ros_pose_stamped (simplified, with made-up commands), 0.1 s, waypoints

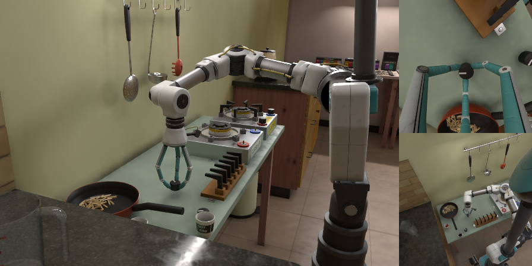R 546 21 821, 0 0 -100, -23 97 0, 29, tips 0 -19 198, 19 11 199, -19 11 199. Camera 142 1017 1357, 29 -90 -31, -95 -31 1
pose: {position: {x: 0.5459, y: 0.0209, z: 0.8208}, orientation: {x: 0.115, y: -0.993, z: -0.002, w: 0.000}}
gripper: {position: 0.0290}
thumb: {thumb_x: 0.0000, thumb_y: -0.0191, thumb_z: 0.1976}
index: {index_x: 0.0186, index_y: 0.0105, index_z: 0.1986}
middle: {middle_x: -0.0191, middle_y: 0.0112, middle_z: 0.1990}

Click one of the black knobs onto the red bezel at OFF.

pose: {position: {x: 0.5065, y: -0.0723, z: 0.8677}, orientation: {x: 0.209, y: -0.978, z: 0.001, w: 0.001}}
gripper: {position: 0.0147}
thumb: {thumb_x: 0.0000, thumb_y: 0.0069, thumb_z: 0.1876}
index: {index_x: -0.0194, index_y: -0.0085, index_z: 0.1806}
middle: {middle_x: 0.0198, middle_y: -0.0120, middle_z: 0.1790}
